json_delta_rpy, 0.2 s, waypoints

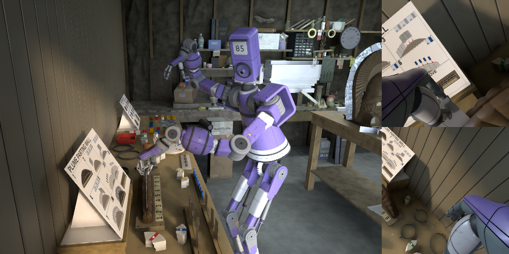R 333 -371 544, 1 0 -100, 100 0 1, 96, tips 15 -12 123, 21 106 124, 4 106 125, -13 107 122. L 677 124 190, 9 -1 -100, -96 28 -9, 0, tips 13 -42 124, 22 -51 125, 3 -52 124, -10 -43 56. Base. Camera 986 1230 737, -41 -87 -28, -90 43 1

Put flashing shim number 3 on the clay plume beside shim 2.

{"right": {"position": {"x": 0.1, "y": 0.0, "z": -0.1}, "thumb": {"thumb_x": -0.1, "thumb_y": 0.0, "thumb_z": 0.0}}, "left": {"position": {"x": -0.5, "y": -0.1, "z": -6.9}, "rotation": {"roll": 0.1, "pitch": 0.1, "yaw": 0.0}, "thumb": {"thumb_x": 2.2, "thumb_y": -29.1, "thumb_z": -15.3}, "index": {"index_x": -2.9, "index_y": 16.4, "index_z": -8.0}, "middle": {"middle_x": 1.1, "middle_y": 14.4, "middle_z": -9.5}, "ring": {"ring_x": 0.0, "ring_y": 0.4, "ring_z": 0.7}}, "base": {"forward": -0.1, "left": 0.0, "turn_left": 0.0}}
